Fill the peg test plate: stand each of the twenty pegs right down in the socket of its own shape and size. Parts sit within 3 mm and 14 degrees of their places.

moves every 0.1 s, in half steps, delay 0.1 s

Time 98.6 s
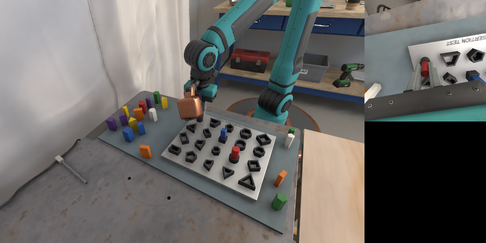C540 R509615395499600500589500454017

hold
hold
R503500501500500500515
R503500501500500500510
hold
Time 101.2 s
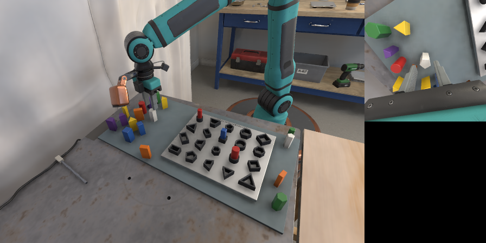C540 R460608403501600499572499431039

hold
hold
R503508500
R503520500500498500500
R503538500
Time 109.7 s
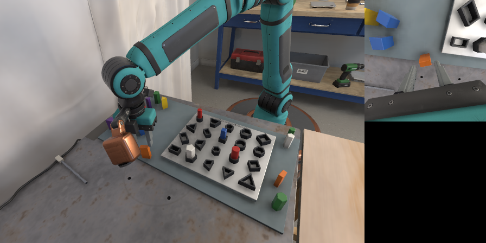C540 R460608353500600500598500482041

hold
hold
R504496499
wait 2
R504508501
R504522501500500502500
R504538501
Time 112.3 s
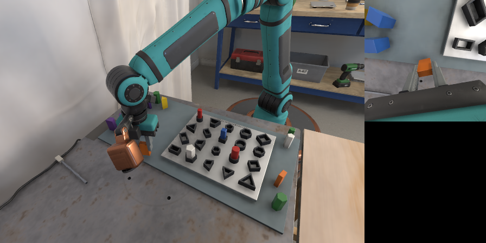C540 R460611353499600500598500482028

R566402504500510500500
R595424507500520500500
R616470508502532500500
R619508509500542500500
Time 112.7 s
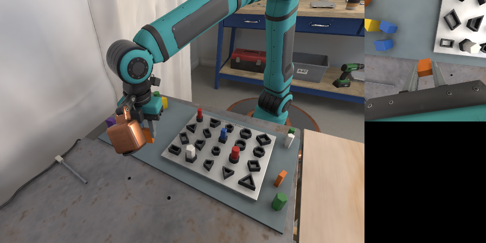C540 R470597354499600500597501477028

R597544508500548500500
R567562506500550500500
R538560504500538500500
R519548502499524498500
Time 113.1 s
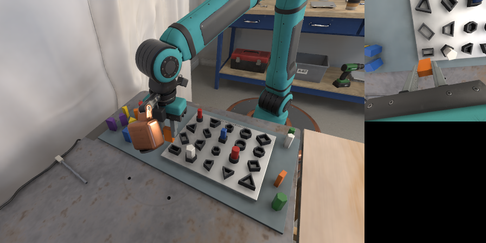C540 R483603355499600500589501454028

R508530502
R505514501500504500500
hold
hold
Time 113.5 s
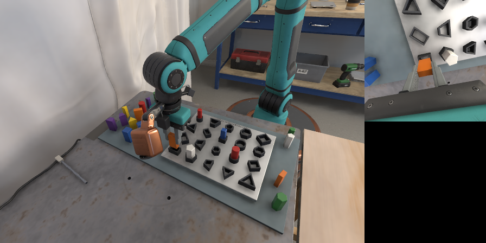C540 R485608355500600500585500448028

hold
hold
R501502502
R499508503497500499500
R499514503
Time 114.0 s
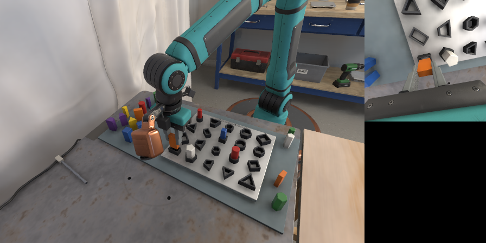C540 R485608355500600501585501448028

R501518502
R501522502
R503524501
R501524502
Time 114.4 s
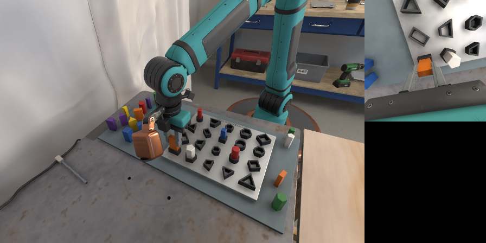C540 R485611355500600499585500448028

R502520499
R502514499
hold
hold
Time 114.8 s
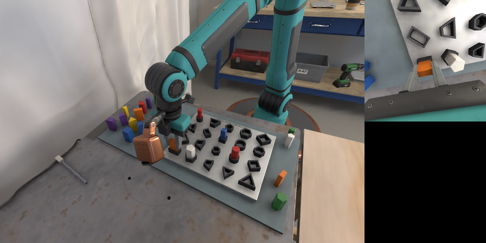C540 R485615355500600499585500448028

R501500502
hold
hold
R501500502500500500514
R501500502500500500510
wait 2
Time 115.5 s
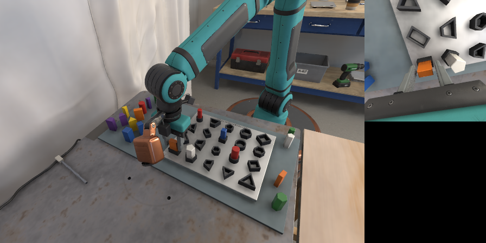C540 R484615355500600499585499448038

R503488501
R503476501
R499456503
R493436504
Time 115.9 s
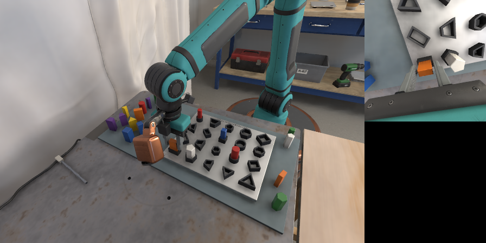C540 R485613355500600499585499448038

R473428514500498500500
R441432526
R410448540500496500500
R390466550500494500500
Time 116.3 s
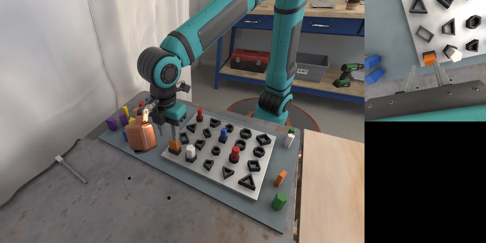C540 R478603358500600499586499449038

R381480554501494502500
R378490557501492502500
R376496557501492502500
R376504558501492502500
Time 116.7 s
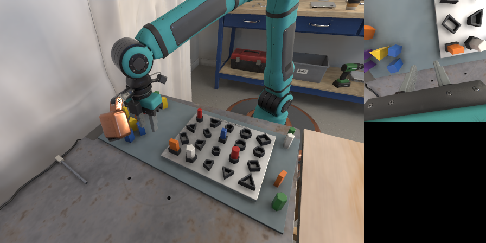C540 R460601366500600499588499452038

R387514552501492502500
R404526544501492502500
R428534535
R455534523501494502500
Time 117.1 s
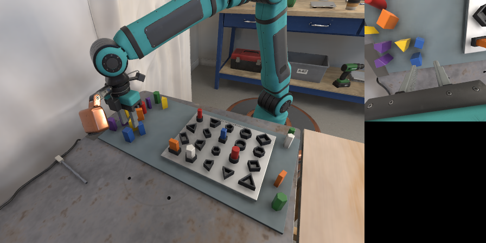C540 R444604373500600499590500456038

R475528512
hold
R498506501500498500500
hold
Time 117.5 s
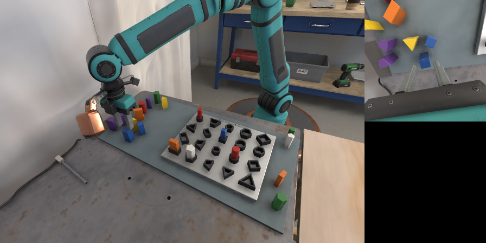C540 R441608375500600500590500457038

R503498501
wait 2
R503510501
R502522499501502502500
R502540499
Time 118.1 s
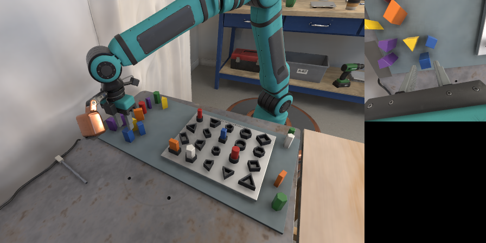C540 R441610375500600500590500457038

R502550499
R503548501
R503538501
hold
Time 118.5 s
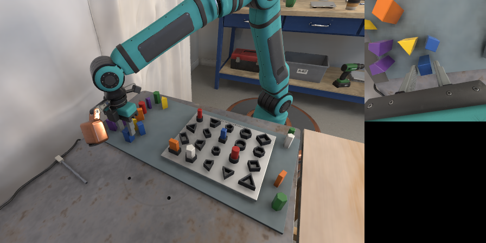C540 R441617375500600500590500457038

R503510501
hold
R503498501500500500462
hold
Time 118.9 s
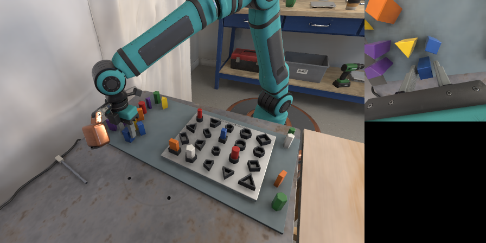C540 R441619375500600500590500457038

hold
hold
hold
R502498499
hold
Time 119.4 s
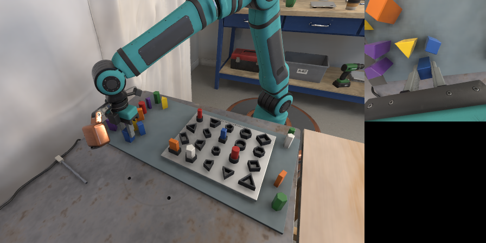C540 R441618375500600500590500457025

hold
R502484499
R503466501
R503438501
R507412501
R526394499500496500500
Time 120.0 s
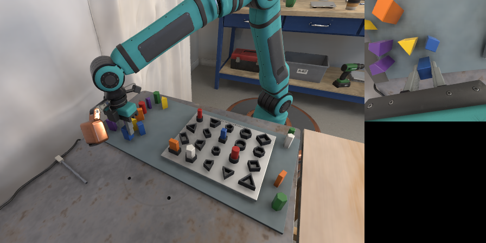C540 R441612375500600500590500457025

R551388495500492500500
R587404492500486500500
R617428490500482500500
R639456487500478500500
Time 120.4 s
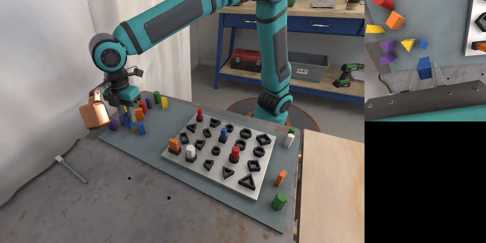C540 R450598374499600500592501462025

R649478488502478499500
R653490487501478497500
R654494487499478498500
R655496486499478498500
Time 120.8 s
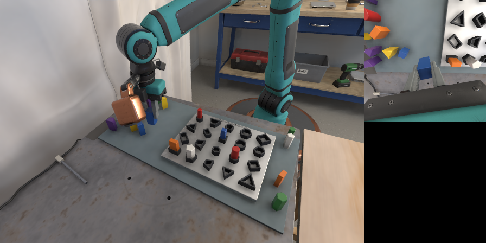C540 R472595372500600501596501473025

R656496486500478500500
R656498487500478500500
R655498486500476498500
R654498486500476498500
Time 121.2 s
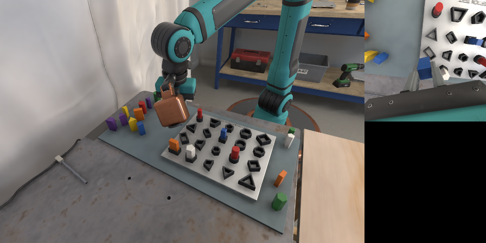C540 R495595370499600501599501484025

R656498486500476498500
R655498486500478498500
R655496487500478498500
R653496487498478498500
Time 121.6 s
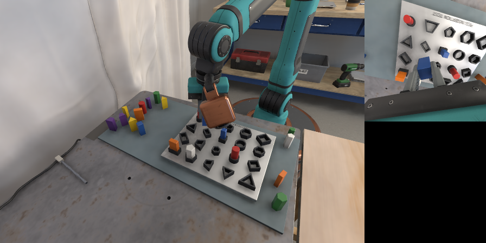C540 R518595367499600501600501496025

R654496487498478498500
R654498486498478498500
R654500487500478498500
R651514487500478498500
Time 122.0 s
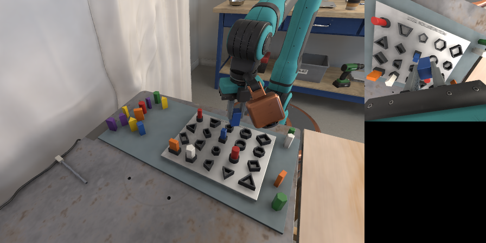C540 R540595365500600500600500508025

R643528487500478498500
R616550490498478498500
R584564493498478498500
R547562497498484498500
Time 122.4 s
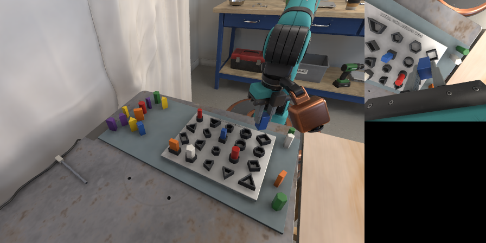C540 R559601364500600501598500519025

R523552498500488500500
R508532500
R504516501
hold
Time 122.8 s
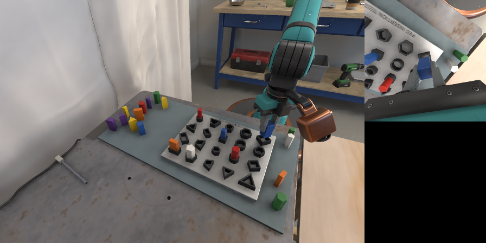C540 R562608363500600501597500524025

hold
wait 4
R498498501
hold
hold
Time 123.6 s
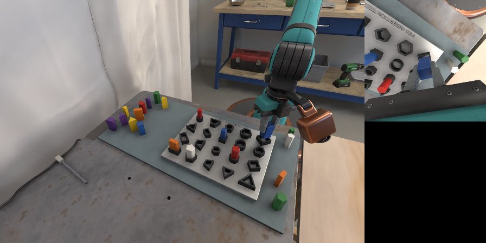C540 R562608363500600501597500524025

R500498502
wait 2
R501504502498502500500
R502512500
R502516500
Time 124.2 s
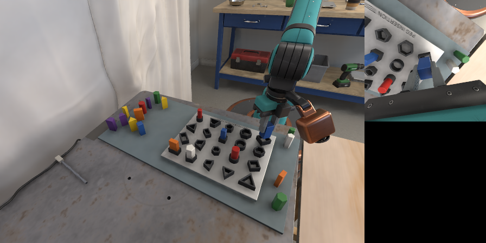C540 R562609363500600500597500524025

R502518500
R502522500
R502524500
R501524502
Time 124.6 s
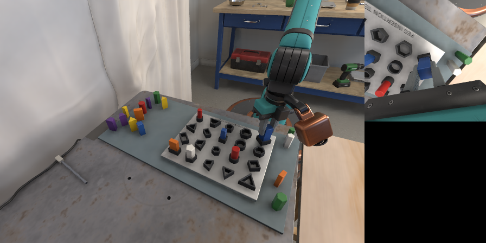C540 R562612363500600500597500523025

R500522502
R501514502
hold
hold
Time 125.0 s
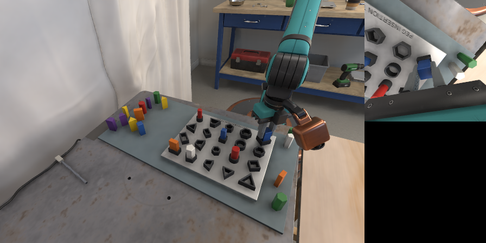C540 R562615363500600500597500523025

hold
R500502502500500500514
R500502502500500500510
hold
hold
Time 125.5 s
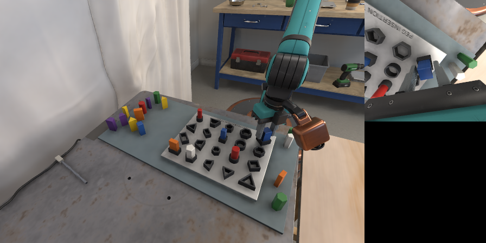C540 R562616363500600500597500523035

R502488500
R502472500
R506450499
R513428499
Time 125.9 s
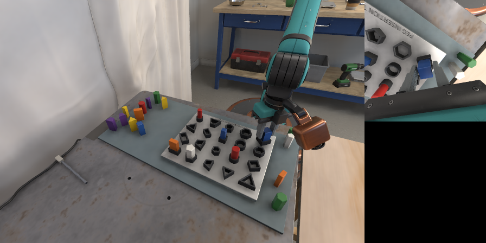C540 R562613363500600500597500523035

R538422495500510500500
R578434486500526500500
R601464481500542498500
R606500481500552498500
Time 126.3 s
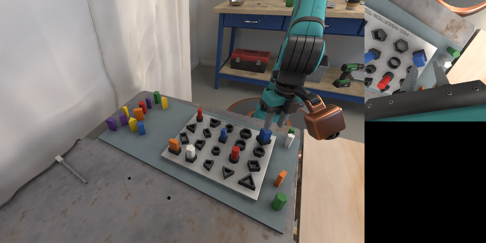C540 R570603361500600500599500514035

R585524484500556498503
R557536488500558498500
R532532494498550500495
R514520499498534500500
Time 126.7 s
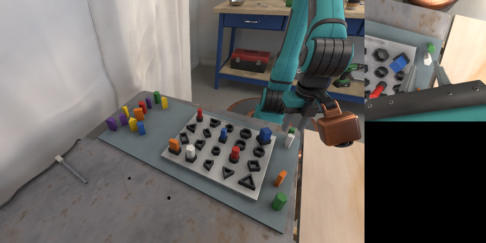C540 R581607359500600500599500486038

R506510501
R502502502500506500504
hold
hold
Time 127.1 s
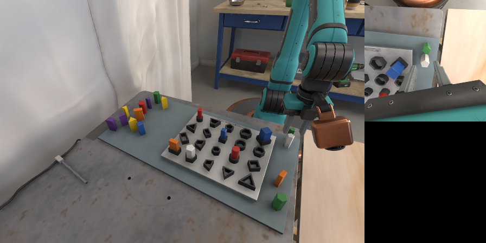C540 R581608359500600500598500478032

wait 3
R500510502
R500524502
R500540502
R500550502
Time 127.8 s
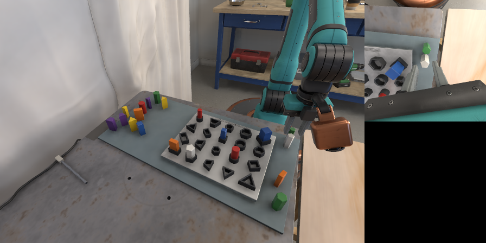C540 R581610359500600500598500478032

R500548502
R500538502
R500524502
hold
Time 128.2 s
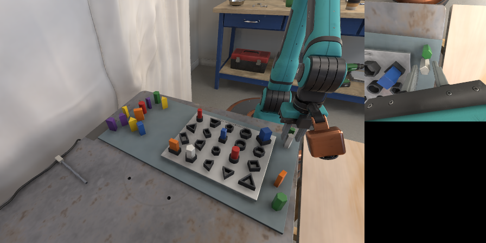C540 R581617359500600500598500478032

hold
R500500502500500500468
hold
hold
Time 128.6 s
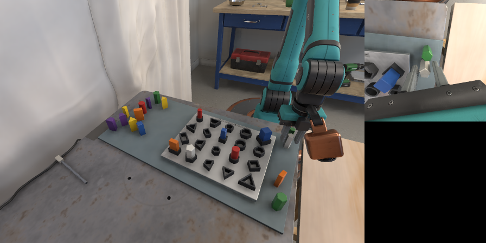C540 R581618359500600500598500478020

hold
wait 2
R502484502
R500468502
R500440502
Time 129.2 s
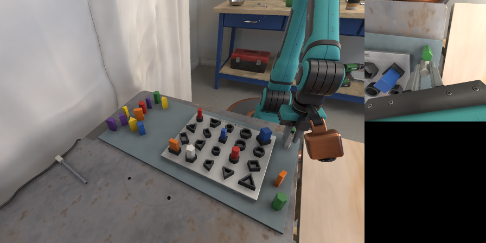C540 R581617359500600500598500478020

R498418502
R485398507
R467390518
R433404531500498500500
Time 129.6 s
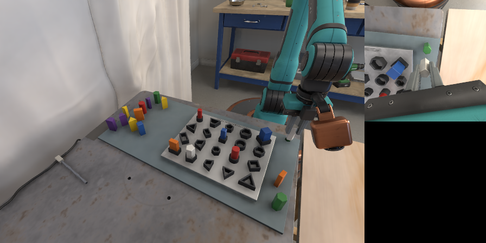C540 R580604360500600500598500478020

R405428544500496500500
R381458553500492500500
R369480559500490500500
R365492560500488502500
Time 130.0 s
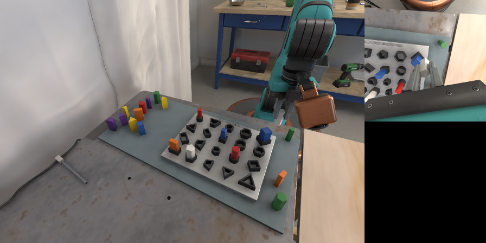C540 R565595366501600499598499481020

R365500562500488502500
R366514560500488502500
R374532559500488502500
R398554547502488502500
